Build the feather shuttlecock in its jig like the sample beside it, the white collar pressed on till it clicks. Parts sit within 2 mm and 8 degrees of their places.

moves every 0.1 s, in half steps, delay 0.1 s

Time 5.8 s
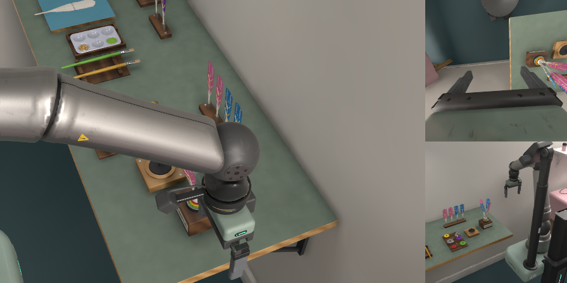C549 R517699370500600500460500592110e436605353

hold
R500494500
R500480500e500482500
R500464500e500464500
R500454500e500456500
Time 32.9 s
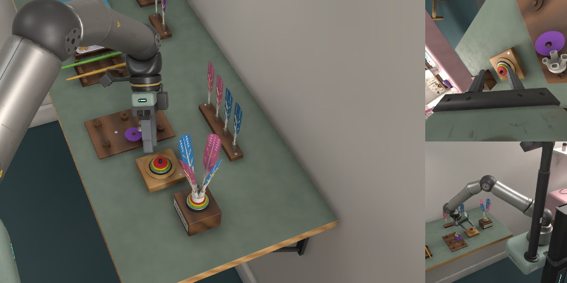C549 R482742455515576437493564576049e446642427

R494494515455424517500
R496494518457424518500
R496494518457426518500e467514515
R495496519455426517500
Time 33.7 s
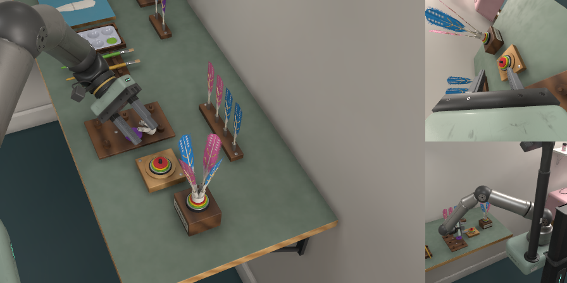C549 R479740463574545449437573472049e430646433

R490498526457426518500
R490500528456426520500
R488502527456426520500
R486504527457426518500
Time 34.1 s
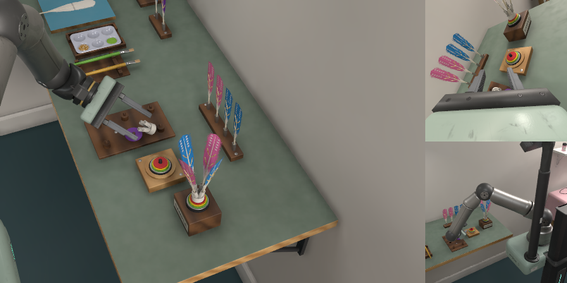C549 R477740468587544477455550426049e426640431

R483504528459424519500
R483508528459426519500e519456471
R486522527460430517500
R491536524464438516500
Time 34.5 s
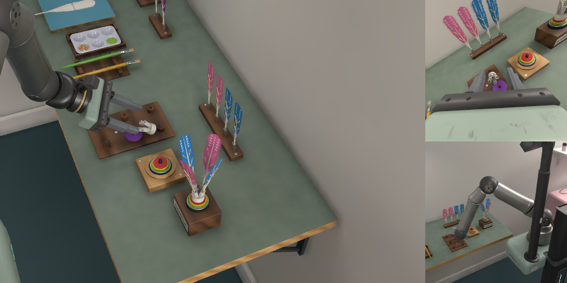C549 R474741474583554511503517401049e427630425

R496540516477460511500
R504534508490484505500
R505520504497496501500
R504506501
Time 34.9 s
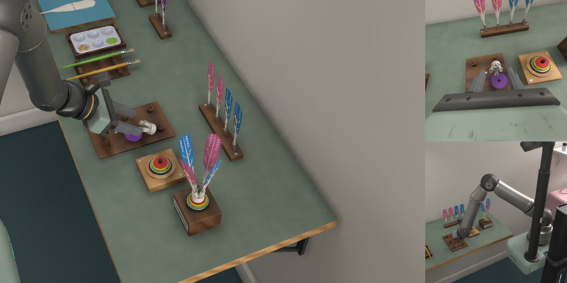C549 R472749478572564525533499406049e431630424

hold
hold
R506504500
R514510503503500499500
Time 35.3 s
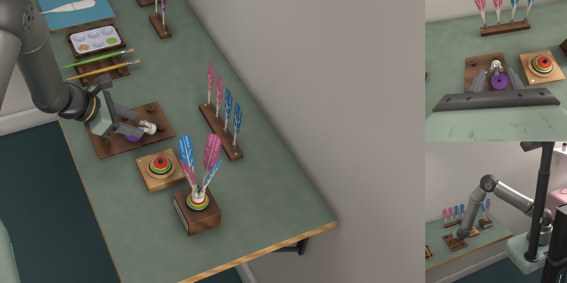C549 R473750478572564525534500406049e432631425

R517514506
R517516506
R517514506
R513512505
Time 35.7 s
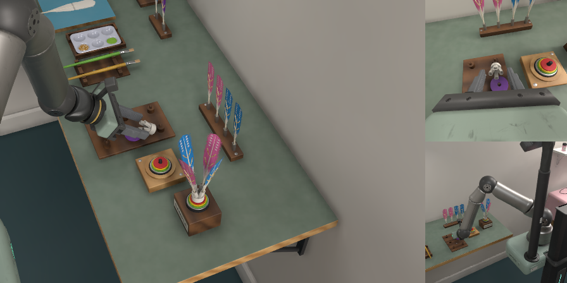C549 R476753479573564526533500406049e433633426

R507506503
R502502501
hold
hold
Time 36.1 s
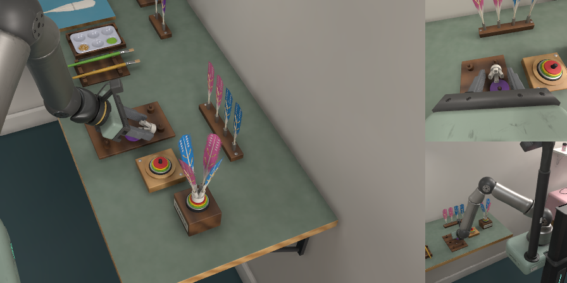C549 R478755480573564526534500406049e434635427

R500500500500500500460
R500500500500500500460
R500500500500500500465
hold
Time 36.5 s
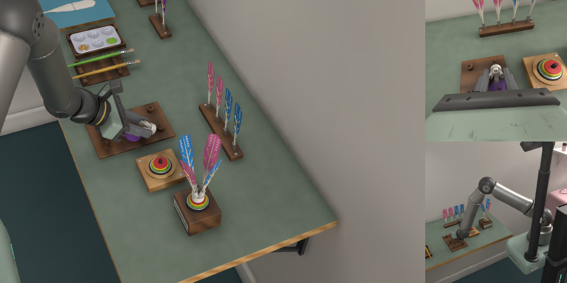C549 R478755480573564526534500406031e434635427

R500492500
R500480500
R500462500
R500442500
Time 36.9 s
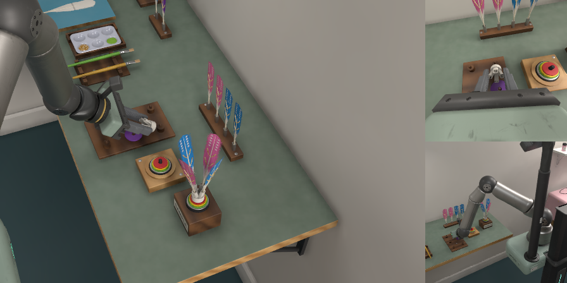C549 R478752480573564526534500406031e434633426

R504436489497500509500
R512448468490498526500
R518470451483496541500
R522492442477496549500
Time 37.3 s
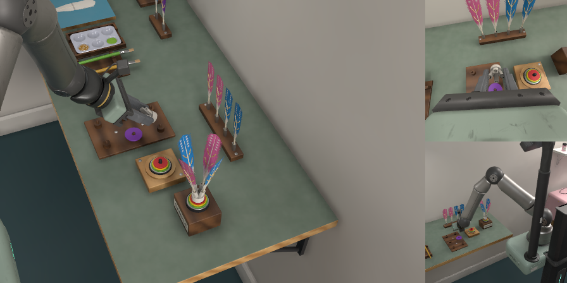C549 R480739475563574523535500406031e436621416

R520506441478494554500
R520508441480494554500
R521506437479494552500
R519506437478494554500
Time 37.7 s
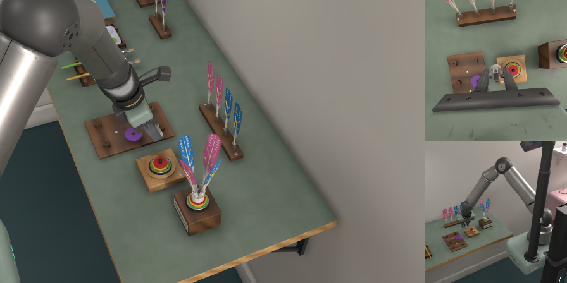C549 R484740462530595511539498408031e455615401

R516510446482496549500
R509520465487496534500
R502522484494498517500
R500512494
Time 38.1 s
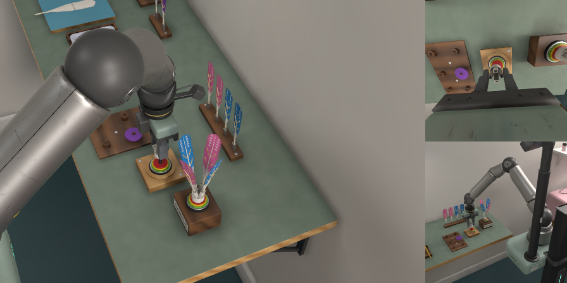C549 R487743452500600499542500409031e477623387

hold
hold
hold
R501508498
R501514498
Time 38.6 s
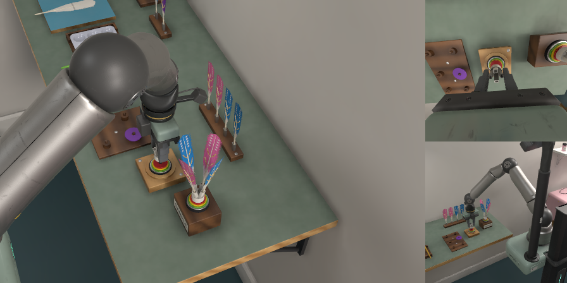C549 R487744452499600499542500409031e478624387

R502518501
R502518501
R500518500
R500518500
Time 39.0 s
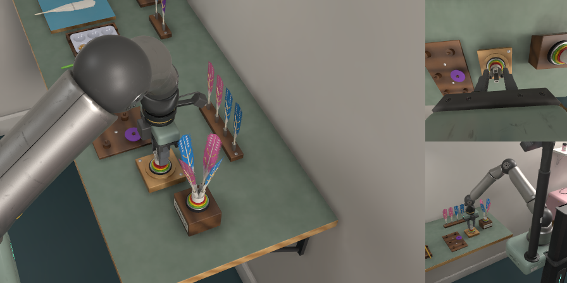C549 R488747452499600499542500409031e479625388

R500518500
R500522500
R500524500
hold
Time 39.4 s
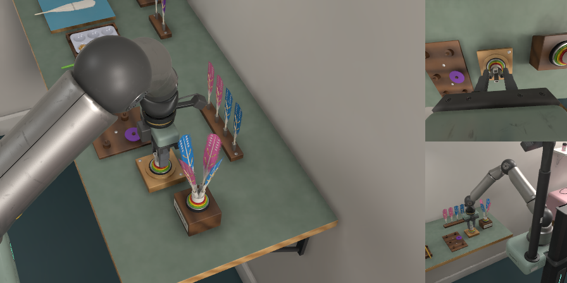C549 R487748452500600500542500409031e479626389

R501514498
R501504498
R501496498
R498490499
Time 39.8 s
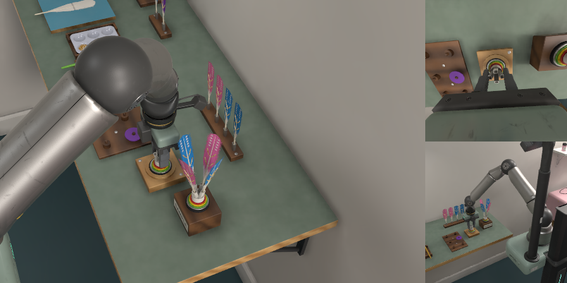C549 R488748452499600500542500409031e479626388

R500490500
R500494500
hold
hold
